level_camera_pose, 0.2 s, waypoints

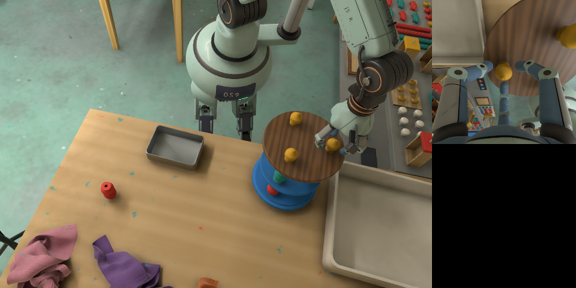R 343 679 432, 0 100 1, -71 -1 71, 45, tips 0 -31 147, 26 15 147, -26 15 146. Base. Camera 962, 5 85 52, 100 -6 0
R586670358500600501429499571045t500500500i500500500m500500500 B500500500

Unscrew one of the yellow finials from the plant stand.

R586671358501600500430501571045 B499500500
